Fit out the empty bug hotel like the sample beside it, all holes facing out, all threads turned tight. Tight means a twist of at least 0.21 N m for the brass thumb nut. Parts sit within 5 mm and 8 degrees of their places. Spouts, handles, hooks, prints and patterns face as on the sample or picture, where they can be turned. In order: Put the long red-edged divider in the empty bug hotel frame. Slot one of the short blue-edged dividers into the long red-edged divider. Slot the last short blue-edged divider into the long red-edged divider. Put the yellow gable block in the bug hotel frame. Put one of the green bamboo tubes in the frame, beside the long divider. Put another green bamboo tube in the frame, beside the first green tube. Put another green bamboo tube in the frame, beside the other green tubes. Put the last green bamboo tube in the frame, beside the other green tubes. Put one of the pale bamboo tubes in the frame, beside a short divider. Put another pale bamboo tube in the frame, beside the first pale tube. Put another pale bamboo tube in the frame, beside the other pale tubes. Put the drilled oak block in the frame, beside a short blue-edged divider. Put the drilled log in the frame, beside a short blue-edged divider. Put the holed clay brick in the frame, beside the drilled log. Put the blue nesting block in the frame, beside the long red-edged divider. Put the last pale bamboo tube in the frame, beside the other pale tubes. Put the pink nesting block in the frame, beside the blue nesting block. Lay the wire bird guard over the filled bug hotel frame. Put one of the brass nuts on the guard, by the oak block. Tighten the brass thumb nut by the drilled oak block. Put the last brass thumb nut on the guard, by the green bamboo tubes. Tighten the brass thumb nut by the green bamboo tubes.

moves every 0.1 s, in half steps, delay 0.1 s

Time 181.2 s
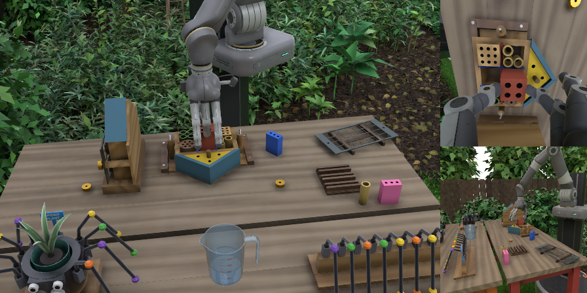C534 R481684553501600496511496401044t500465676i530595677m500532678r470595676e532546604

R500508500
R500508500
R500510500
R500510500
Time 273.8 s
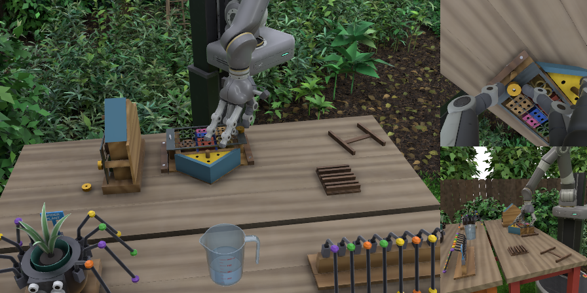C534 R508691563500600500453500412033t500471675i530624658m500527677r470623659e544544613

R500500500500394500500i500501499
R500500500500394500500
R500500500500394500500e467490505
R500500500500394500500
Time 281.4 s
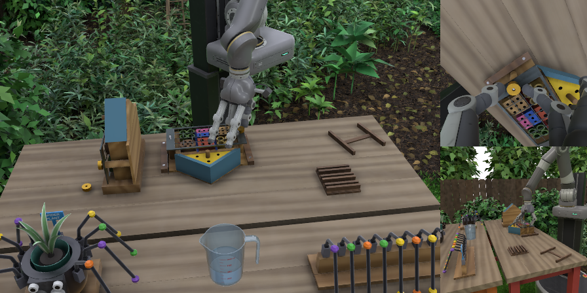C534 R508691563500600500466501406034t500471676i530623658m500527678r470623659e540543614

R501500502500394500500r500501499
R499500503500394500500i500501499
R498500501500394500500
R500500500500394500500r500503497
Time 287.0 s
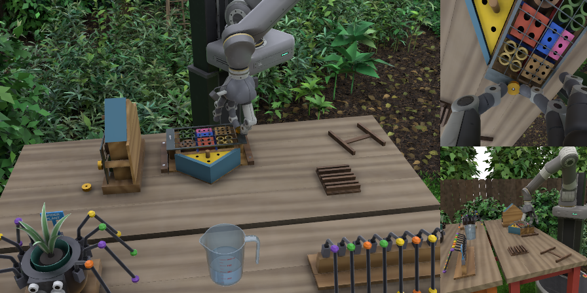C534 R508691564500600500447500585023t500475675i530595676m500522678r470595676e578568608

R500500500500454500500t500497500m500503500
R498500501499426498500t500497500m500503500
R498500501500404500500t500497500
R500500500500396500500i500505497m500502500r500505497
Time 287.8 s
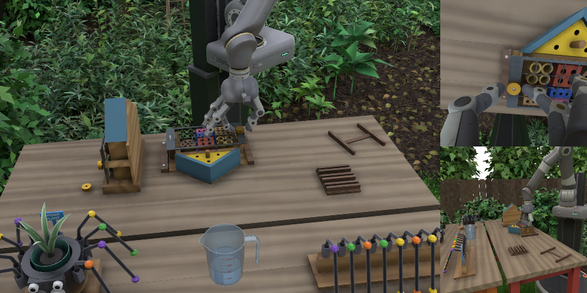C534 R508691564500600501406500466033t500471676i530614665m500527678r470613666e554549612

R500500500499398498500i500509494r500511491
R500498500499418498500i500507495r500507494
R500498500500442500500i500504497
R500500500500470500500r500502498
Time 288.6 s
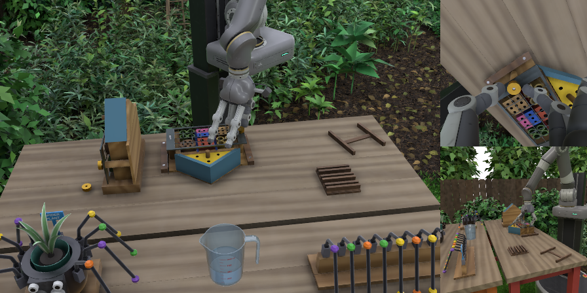C534 R508691564501600500448501414034t500471676i530623658m500528678r470625657e543544614

R501504497491502508500
Rt500504500m500496500
Rt500499500m500495500
hold
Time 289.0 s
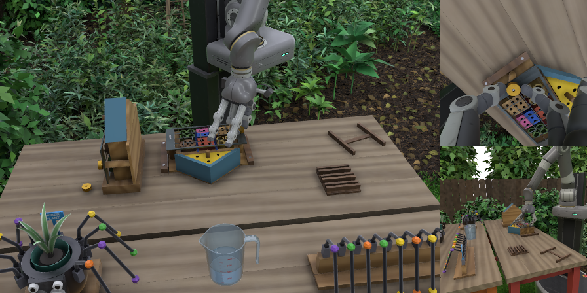C534 R508691563497600496447495415027t500473676i530623658m500523678r470625657e544544615

R497500499498502501500m500495500
R498500501498514501500t500501500m500499500
R501500502500528500500t500509498i500499500m500489496r500497503
R501500502500534500500t500519493i500497503m500474488r500494505e528512496
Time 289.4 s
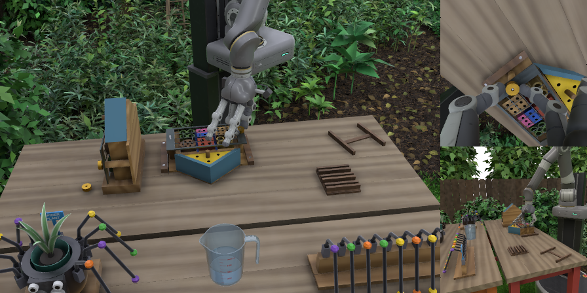C534 R508691563496600496438495422025t500473676i530622659m500521678r470624657e545544615

R500500500500534500500t500528488i500494505m500459478r500493506
R500500500500536500500t500529487i500493505m500457475r500492506
R500498500500536500500t500529487i500492506m500457475r500492506
R501498502500536500500i500492506r500492506
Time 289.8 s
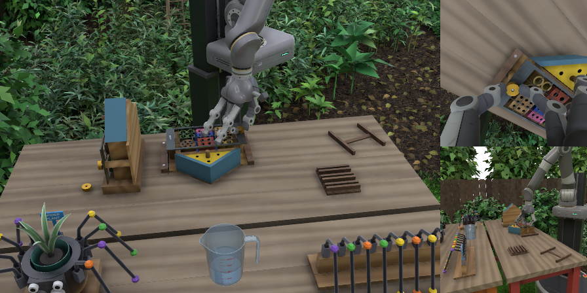C534 R508691563495600497419495441020t500476675i530613666m500519677r470615665e552547614

R500498500500536500500t500524490i500492505m500463481r500492505
R500498500500536500500t500519493i500492505m500470486r500492505
R500498500500536500500t500513496m500478491r500492505
R501500502500536500500t500516495i500494503m500474489r500492505
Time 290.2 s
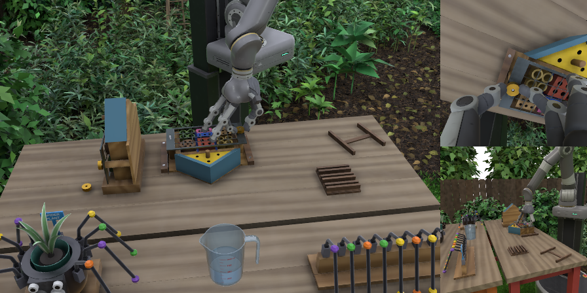C534 R507691563495600499406495466021t500475675i530605672m500519678r470605671e557550613

R501500502500536500500t500519493i500496502m500470486r500491504
R501500502500536500500t500523491i500497502m500466483r500494503
R501500502500536500500t500525489i500497501m500461479r500496502
R500500500500536500500t500528488i500498501m500458476r500497501
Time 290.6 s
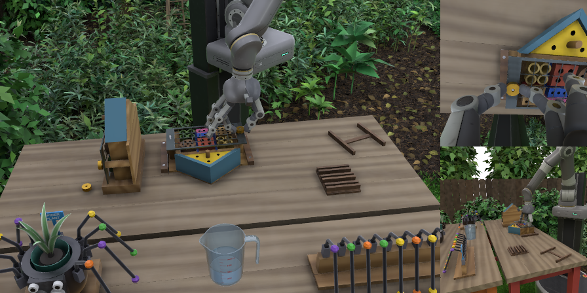C534 R507691563494600500400494493021t500475675i530600675m500520678r470597675e563554612

R501500502500536500500t500529486m500456474
R501500502500536500500t500529487i500498501
R501500502500536500500i500499500e527524494
R501498504500536500500
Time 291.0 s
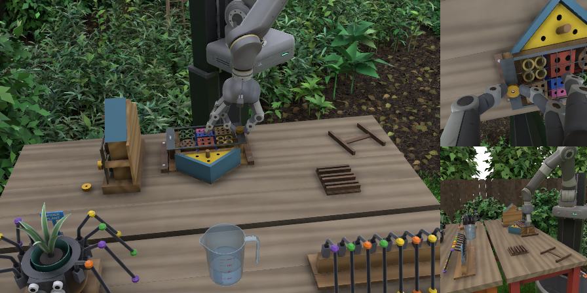C534 R507691563495600501402494520019t500477675i530597676m500519678r470594676e569558611

R503500505502534499500i500499500
R503500505501522497500i500497501
hold
hold
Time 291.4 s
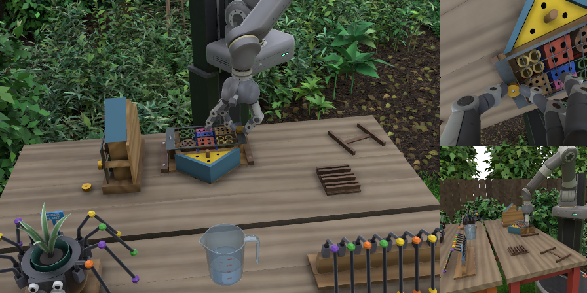C534 R507691563496600502407495536019t500478675i530595676m500519678r470594676e571561610

R500500500500500500500
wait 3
R501500502t500523490m500461479
R502500503500502500500t500510496m500482493
Rt500499500m500500501
Rt500498500m500501500
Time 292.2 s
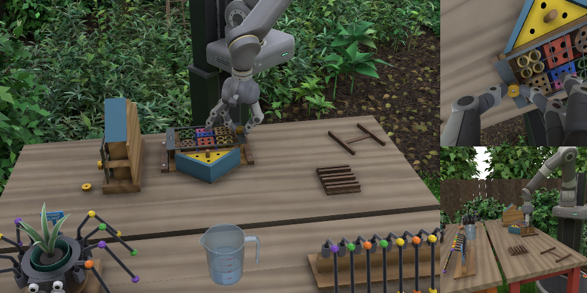C534 R507691563495600502407495536020t500477675i530595676m500520678r470594676e571561610

R501500502t500497500m500502500
Rt500496500m500503499
hold
Rt500499500
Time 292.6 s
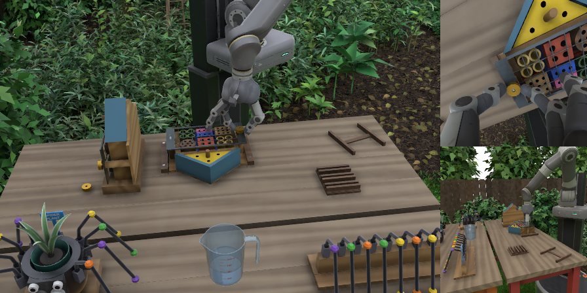C534 R508691563495600502407495536027t500473675i530595676m500524678r470594676e571561610

Rt500499500i500513493m500503500r500514493
R498498501497502495500t500499501i500520489m500503500r500520489
R497496502496496491500i500520488r500520488
R497496502498462494500t500498501i500515489r500516488
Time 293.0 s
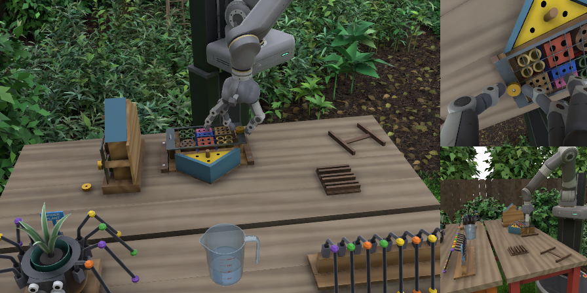C534 R508691564498600501407498537032t500472675i530610668m500527678r470609668e568558610

R500498500499428498500i500511491r500511491
R503500501500406500500r500508494
R500500500500398500500
R500500500502402499500i500502498
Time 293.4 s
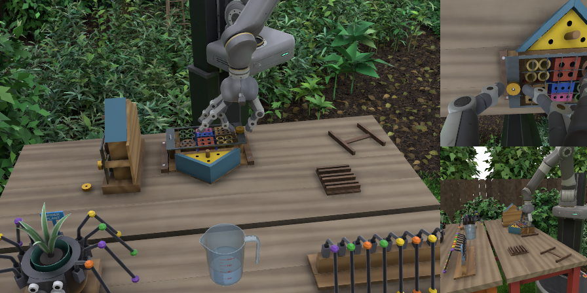C534 R508691564500600500402500479034t500471676i530623658m500527678r470624657e555549612

R500500500500416500500
R500498500500450500500
R500498500500484500500
hold
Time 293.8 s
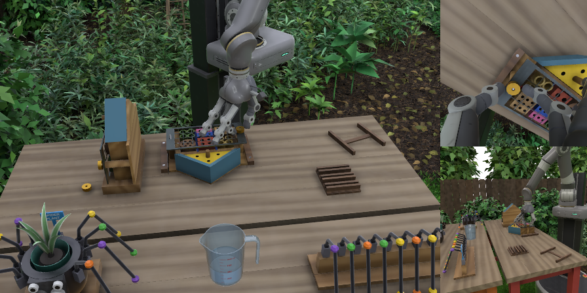C534 R507691564500600500425500434034t500470676i530624657m500527678r470625657e547546613

hold
R500502500496502505500t500504500m500496500
R500504500493502507500t500505500
Rt500505500m500496500
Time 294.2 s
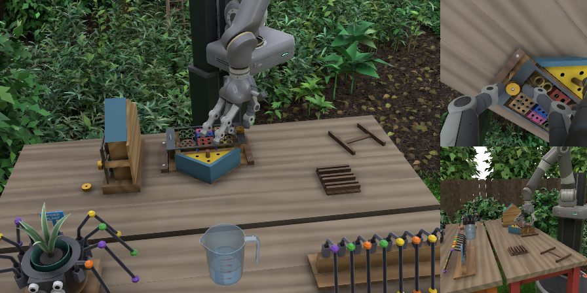C534 R507691563498600498425497434031t500472676i530624657m500526678r470625657e548546615

Rt500505500m500496500
Rt500499500m500496500
R499500498499502503500m500495500
R499500498499514503500t500512496i500498502m500485494r500498501
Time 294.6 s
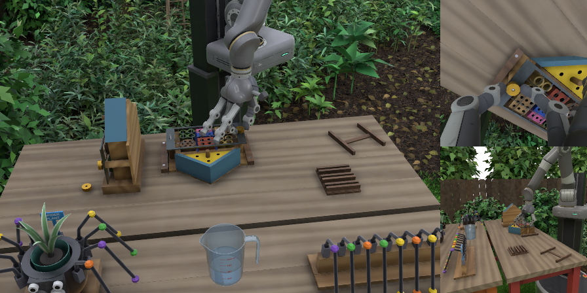C534 R508691564497600497424495435026t500473676i530624657m500522678r470625657e549546615

R500500500500528500500t500525490i500495504m500470485r500495504
R500500500500534500500t500533485i500493506m500458476r500493506
R500500500500534500500i500492506r500492506e532516494
R500500500500534500500i500492506r500492506
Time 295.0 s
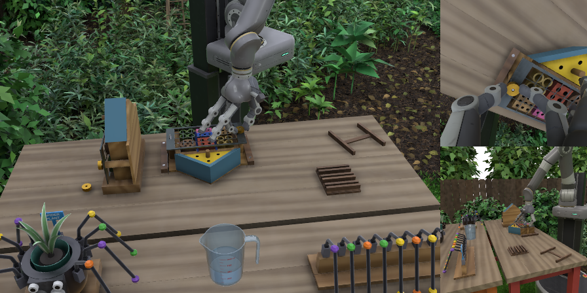C534 R507691564495600498412495452019t500477675i530619661m500519677r470619662e555548614

R499498498500536500500i500492506r500492506
R500498500500536500500i500492505r500492505
R500500500500536500500i500492505r500492505
R498500501500536500500i500492505r500492505
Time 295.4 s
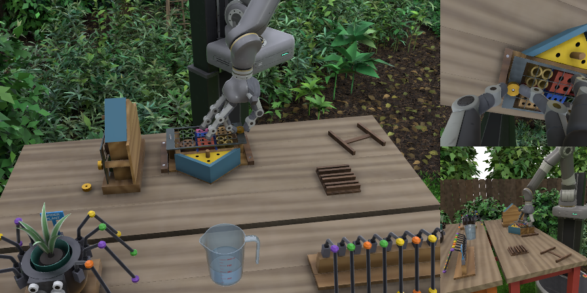C534 R508691563495600499403495477019t500477675i530609668m500519677r470608670e560552613

R498498501500536500500i500492505r500492505
R500498500500536500500i500492504
R500500500500536500500i500492504
R498500501500538500500
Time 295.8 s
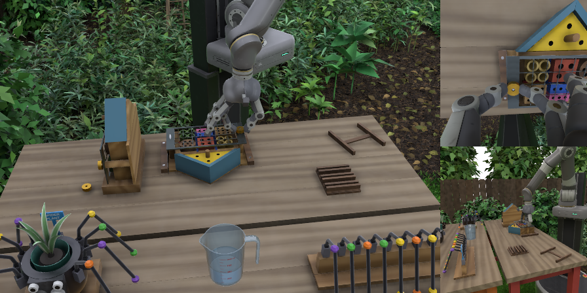C534 R508691563495600500400495503019t500477675i530599674m500519677r470600675e566556612

R498498501500538500500
R500498500500538500500
R500500500500534500500
R498500501500522500500
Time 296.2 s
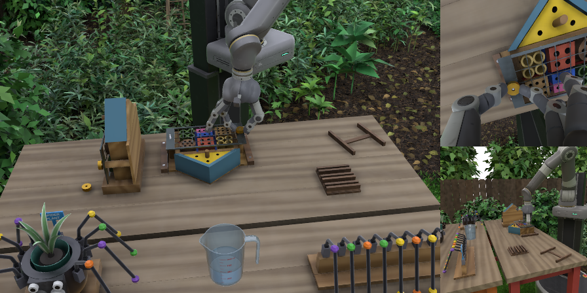C534 R508691563495600502405495530020t500477675i530595676m500520677r470599675e571560610

hold
hold
Rt500523491m500467484
R499500503500506500500t500508497m500488496
Rt500499500m500501500
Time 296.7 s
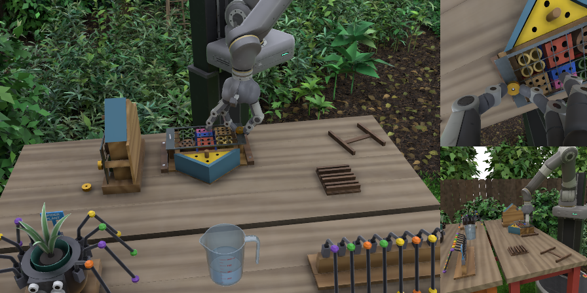C534 R508691563495600502406495535020t500477675i530595676m500520677r470599675e571560610

Rt500498500m500502500
Rt500497500m500502500
R499500498t500497500m500503500
Rt500497500
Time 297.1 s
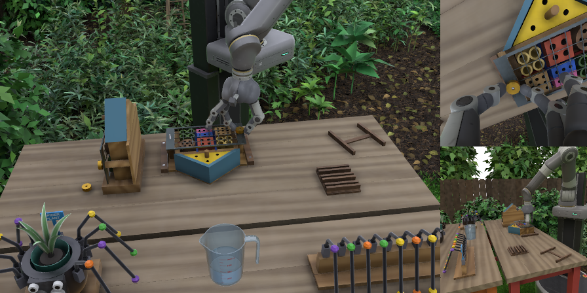C534 R508691564495600502407495537026t500473676i530595676m500523678r470599675e571561610

hold
R500496500t500497500i500510495m500504500r500508495
R498484501t500488500i500517491m500513500r500514491
R496468501t500489500i500517490r500519487
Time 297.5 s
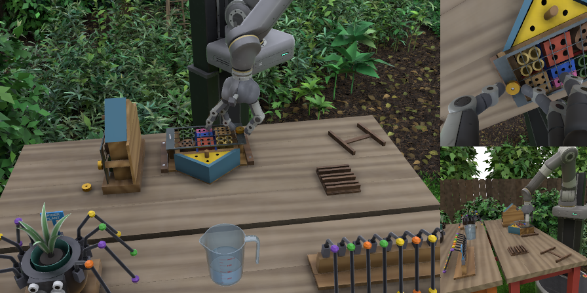C534 R507690564495600502407495537034t500470676i530600674m500527678r470603673e571560611

R487460499500502500500i500516489r500515489
R475458498500506500500i500513490r500511491
R450456497500512500500i500510492r500507494
R426454493500516500500m500501500
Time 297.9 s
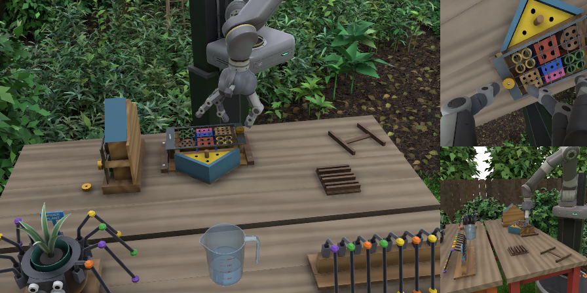C534 R503681563495600502409495540054t500460676i530620661m500537678r470621660e568556614

R412454490499520498500
R407452489499522498500i500502499r500501499
R407452487500522500500
R408452484500520500500
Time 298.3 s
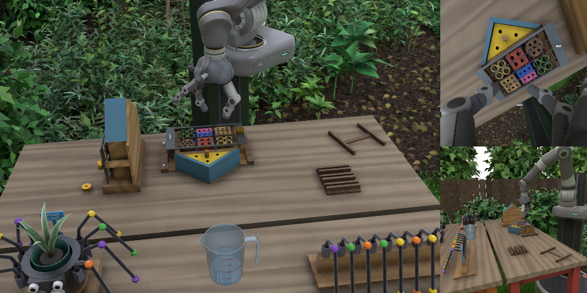C534 R483671561497600502416496554055t500460676i530625657m500538678r470624657e558554605

R409452481500520500500
R408450479500522500500
R408452477500522500500
R409452474500522500500
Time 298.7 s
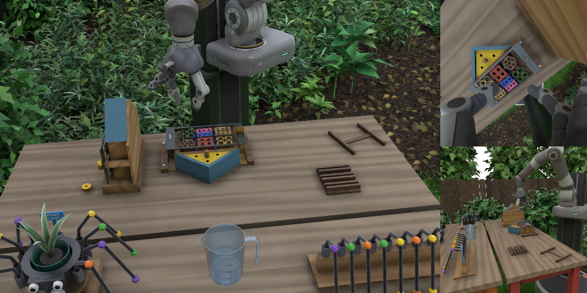C534 R463660557498600502426497567055t500460676i530624658m500538678r470624657e545555596

R410452473498522501500
R411452470497522499500
R414456468497522499500
R415464465498520501500
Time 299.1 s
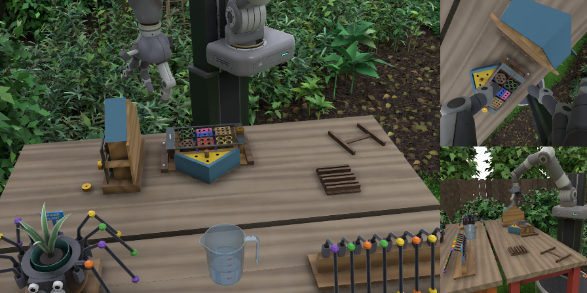C534 R443649550499600502439497579055t500460676i530624658m500538678r470624657e530559586

R414478461498520501500
R410492458497524499500e422548451
R405498454497524499500
R408502451498524501500
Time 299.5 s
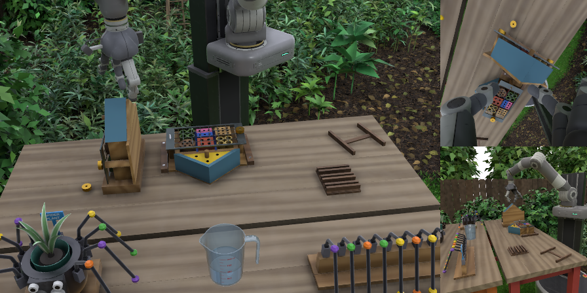C534 R423645541500600502454498589055t500460676i530624658m500538678r470624657e512569576

R419510453497522502500
R431520457496518501500
R445538464496514501500
R456560469497512502500
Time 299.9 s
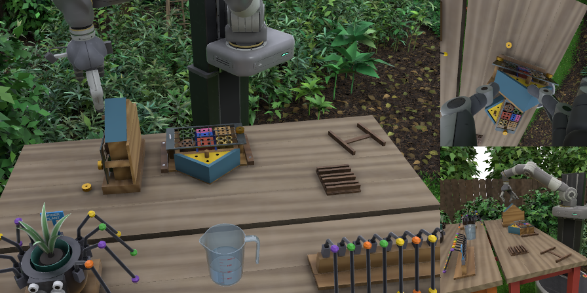C534 R405648531500600502468499595055t500460676i530624658m500538678r470624657e494580570

R462578472497510502500
R466592474498508501500
R471598478498508501500
R478600481497508502500e484564479
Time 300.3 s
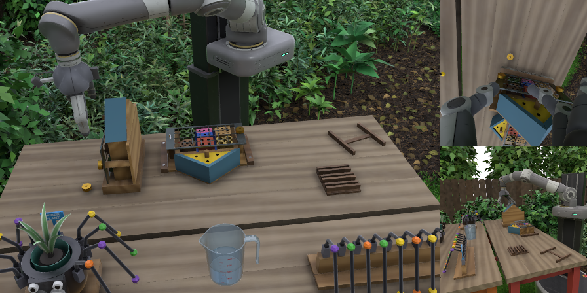C534 R397666526501600501476499597055t500460676i530623658m500538678r470624657e485594566

R485602484
R486602485499504503500
R487596487499504503500
R489586490498504501500
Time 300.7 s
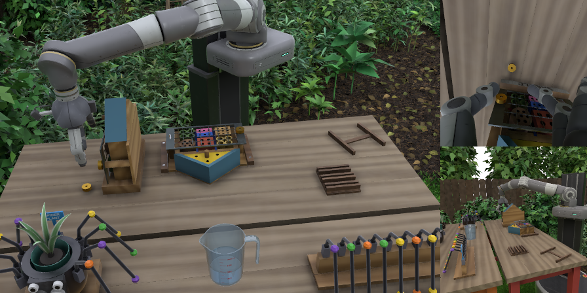C534 R393689522500600501480499598055t500460676i530623658m500538678r470624657e481608564

R493564493
R497544495
R498522497
hold
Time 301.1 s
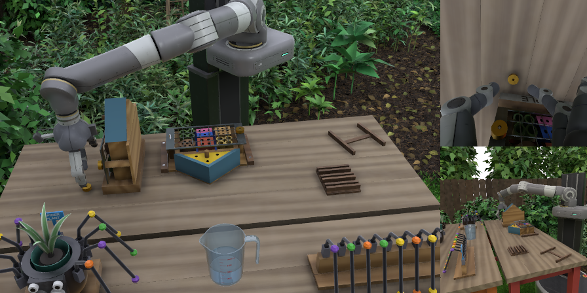C534 R391702521500600501481499598055t500460676i530623658m500538678r470624657e478614563

hold
hold
R501514502t500504500m500496500
R502528503498500501500t500505500
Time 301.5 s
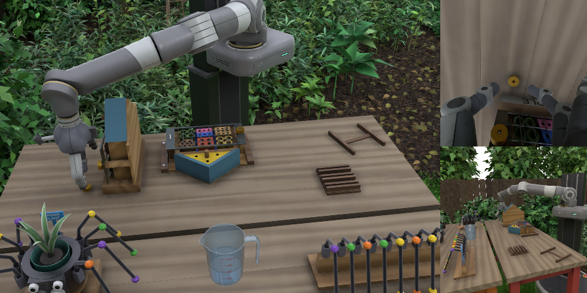C534 R391702521500600500481500598055t500460676i530623658m500538678r470624657e478614563

R502532503m500495500
R501526502t500505500m500496500
R499522503t500505500m500496500
R500518500t500505500m500496500
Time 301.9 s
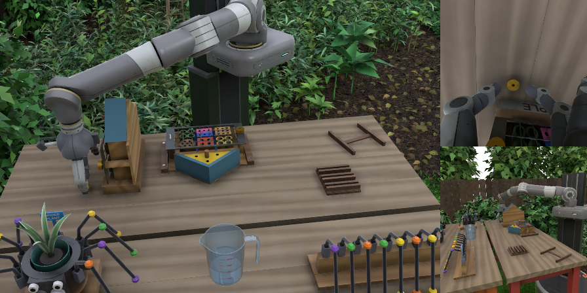C534 R391709521500600500481500598044t500465676i530623658m500532678r470624657e479617563

R500514500t500505500m500496500
R500510500t500505500m500496500
Rt500505500m500496500
Rt500505500m500496500
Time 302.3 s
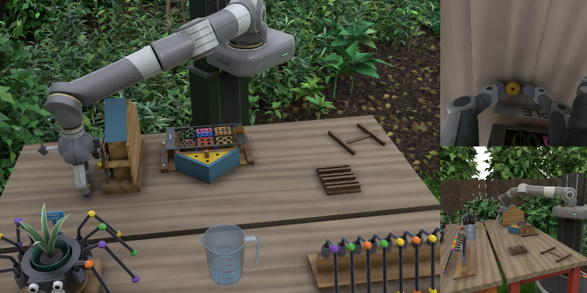C534 R391711521500600500481500598033t500471676i530623658m500528678r470624657e478618562

R501500502t500505500m500496500
Rt500504500m500496500
R500500500t500505500m500496500
Rt500499500m500496500
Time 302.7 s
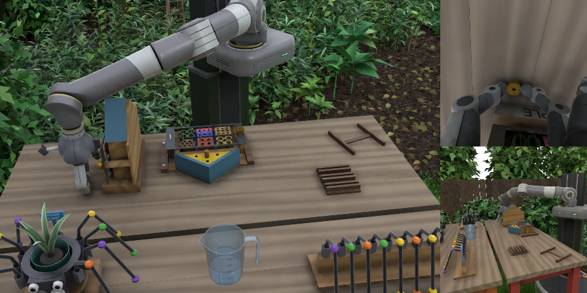C534 R391711521499600499481500598025t500476676i530623658m500523678r470624657e478618562

Rt500504499i500500499m500493498r500499502
Rt500509497i500497503m500485495r500495504
R500498500t500515495i500493506m500480492r500493506
R500480500i500492506r500492506
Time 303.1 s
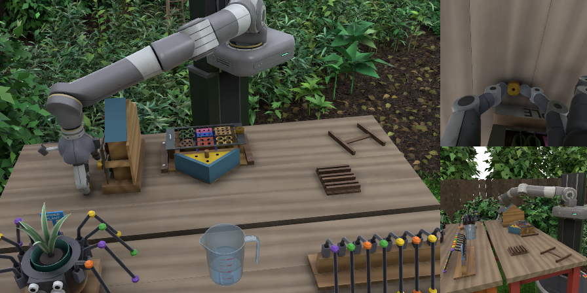C534 R391711521500600500481500598021t500477676i530619662m500521678r470620661e478618562

R503458501500498500500t500515495i500491507m500479492r500492506
R506438498500492500500i500493505r500492506e512470500
R511424498500486500500i500494504r500492505
R517412493500476500500r500492505
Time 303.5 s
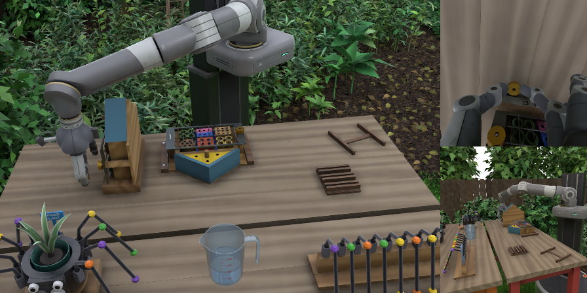C534 R392699521499600499476501597020t500478676i530609669m500521678r470610668e481611563

R522400493502468499500i500496502r500492505
R524396494502466499500i500496502r500492505
R524398494500466500500i500495503r500492504
R527408494502462499500i500494503r500493504
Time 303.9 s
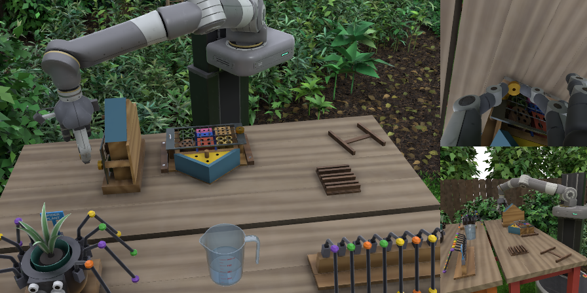C534 R397676519499600499452501588020t500478676i530604672m500521678r470601674e486596565

R530422495502458499500r500494503
R533438492502450499500
R539452494502442499500i500497501e525462512
R542470494500438500500
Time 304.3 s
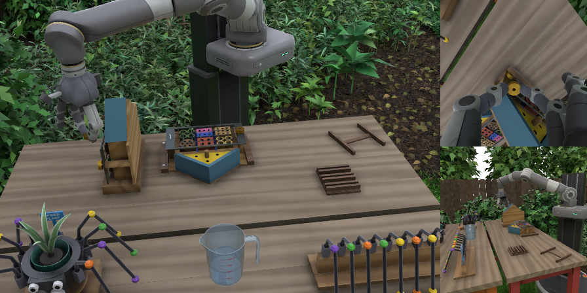C534 R405662518500600499422500563020t500478676i530598675m500521678r470595676e490585569

R541482497500436500500i500496501
R539486498502436499500
R539488501502434499500
R540490500500432500500
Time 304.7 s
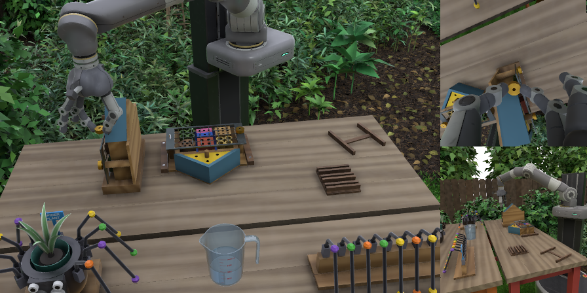C534 R414659518500600499401500517020t500478676i530594676m500521678r470595676e496577572

R540490503500434500500
R537490505502434499500
R535492506502434499500
R534492509500434500500
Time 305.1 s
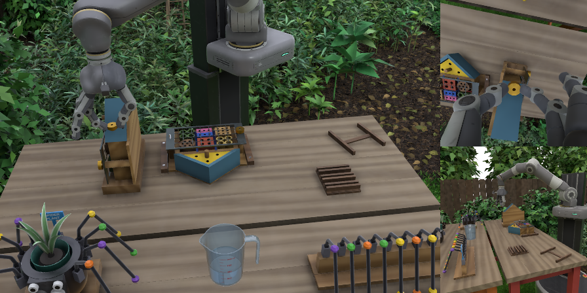C534 R422657518500600500406500465020t500478676i530594676m500521678r470595676e499569578

R534490511500432500500
R533492514500432500500e513472523
R532496512502434499500e511474524
R532498515502434499500e506472527
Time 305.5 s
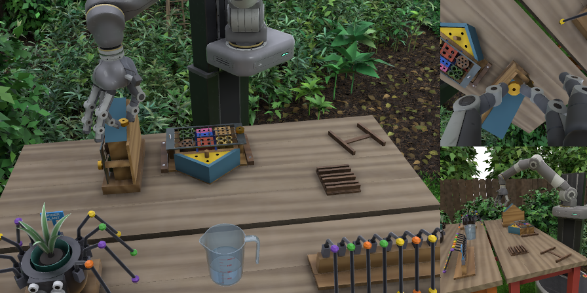C534 R430655521500600500437500423020t500478676i530594676m500521678r470595676e502561584

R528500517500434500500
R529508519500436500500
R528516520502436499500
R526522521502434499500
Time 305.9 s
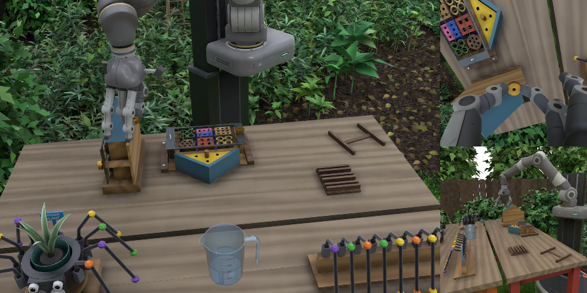C534 R436657525501600500483500401020t500478676i530594676m500521678r470595676e503555590

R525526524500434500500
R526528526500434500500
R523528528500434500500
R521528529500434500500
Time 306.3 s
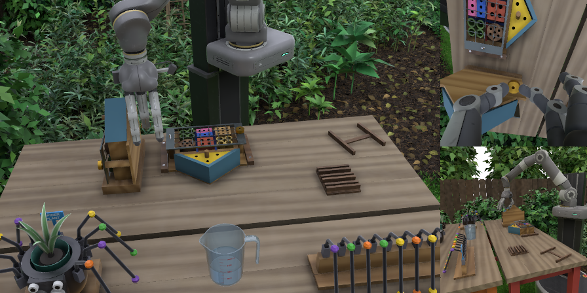C534 R442663531500600500534500406000t500487673i530594676m500507672r470595676e502551596

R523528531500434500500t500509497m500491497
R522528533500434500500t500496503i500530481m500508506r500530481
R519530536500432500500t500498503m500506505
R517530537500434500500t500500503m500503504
